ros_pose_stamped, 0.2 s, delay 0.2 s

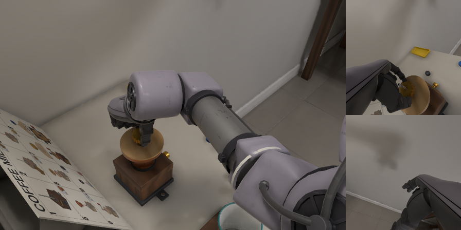R 487 -386 1169, 0 0 -100, 100 0 0, 96, tips 15 -12 123, 26 105 124, 5 106 125, -16 106 122, -40 102 103. L 350 431 935, 0 2 -100, -100 7 0, 20, tips 14 -22 124, 23 -70 125, 5 -45 63, -12 -43 56, -28 -40 51. Base. Camera -80 621 1455, 60 -38 -70, -52 -85 2
right_pose: {position: {x: 0.4866, y: -0.3858, z: 1.1693}, orientation: {x: -0.707, y: -0.707, z: 0.000, w: 0.001}}
right_gripper: {position: 0.0960}
right_thumb: {thumb_x: 0.0150, thumb_y: -0.0121, thumb_z: 0.1231}
right_index: {index_x: 0.0259, index_y: 0.1054, index_z: 0.1244}
right_middle: {middle_x: 0.0050, middle_y: 0.1063, middle_z: 0.1253}
right_ring: {ring_x: -0.0161, ring_y: 0.1062, ring_z: 0.1217}
right_little: {little_x: -0.0397, little_y: 0.1020, little_z: 0.1032}
left_pose: {position: {x: 0.3496, y: 0.4311, z: 0.9352}, orientation: {x: -0.683, y: 0.730, z: 0.009, w: 0.006}}
left_gripper: {position: 0.0205}
left_thumb: {thumb_x: 0.0142, thumb_y: -0.0220, thumb_z: 0.1240}
left_index: {index_x: 0.0225, index_y: -0.0701, index_z: 0.1254}
left_middle: {middle_x: 0.0050, middle_y: -0.0449, middle_z: 0.0629}
left_ring: {ring_x: -0.0117, ring_y: -0.0426, ring_z: 0.0558}
left_little: {little_x: -0.0278, little_y: -0.0403, little_z: 0.0508}
base: {forward: 0.0000, left: 0.0000, turn_left: 0.000}

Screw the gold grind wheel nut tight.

right_pose: {position: {x: 0.4868, y: -0.3861, z: 1.1695}, orientation: {x: -0.707, y: -0.707, z: 0.000, w: 0.000}}
left_pose: {position: {x: 0.3532, y: 0.4294, z: 0.9354}, orientation: {x: -0.363, y: 0.932, z: 0.006, w: 0.004}}
left_gripper: {position: 0.0056}
left_thumb: {thumb_x: 0.0157, thumb_y: -0.0351, thumb_z: 0.1216}
left_index: {index_x: 0.0216, index_y: -0.0581, index_z: 0.1224}
left_middle: {middle_x: 0.0050, middle_y: -0.0444, middle_z: 0.0633}
left_ring: {ring_x: -0.0115, ring_y: -0.0418, ring_z: 0.0563}
left_little: {little_x: -0.0274, little_y: -0.0396, little_z: 0.0513}
base: {forward: 0.0001, left: 0.0001, turn_left: 0.000}
